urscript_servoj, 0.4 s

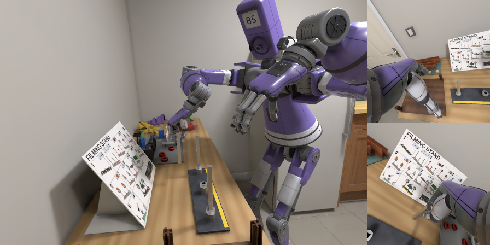R joints 123 18 -105 95 -119 86 -75, 561 -25 1001, 0 0 -100, 91 -42 0, 3, tips 15 33 124, 16 58 125, 7 45 62, -10 43 56. L joints 99 73 -47 92 88 -80 22, 528 373 1161, 0 -26 -97, -100 0 0, 96, tips 15 12 123, 21 -106 124, 4 -106 125, -13 -107 122. Torso joints 450. Base. Camera 871 710 1283, -41 -88 -25, -90 44 -6
servoj([2.1420, 0.3073, -1.8285, 1.6602, -2.0736, 1.5031, -1.3009]) # right
rq_move(247) # right
set_thumb([0.015, 0.033, 0.124]) # right
set_index([0.016, 0.058, 0.125]) # right
set_middle([0.007, 0.045, 0.062]) # right
set_ring([-0.010, 0.043, 0.056]) # right
servoj([1.7271, 1.2669, -0.8126, 1.6116, 1.5273, -1.3916, 0.3905]) # left
rq_move(0) # left
set_thumb([0.015, 0.012, 0.123]) # left
set_index([0.021, -0.106, 0.124]) # left
set_middle([0.004, -0.106, 0.125]) # left
set_ring([-0.013, -0.107, 0.122]) # left
set_torso([0.450])
set_base([0.000, 0.000, 0.0000])

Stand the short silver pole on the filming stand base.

servoj([2.0720, 0.0082, -1.8159, 1.5045, -2.0692, 1.5751, -1.1699]) # right
rq_move(255) # right
set_thumb([0.016, 0.044, 0.121]) # right
set_index([0.018, 0.047, 0.121]) # right
set_ring([-0.010, 0.042, 0.056]) # right
servoj([1.7263, 1.2676, -0.8124, 1.6118, 1.5285, -1.3905, 0.3903]) # left
set_base([0.000, 0.000, 0.0001])
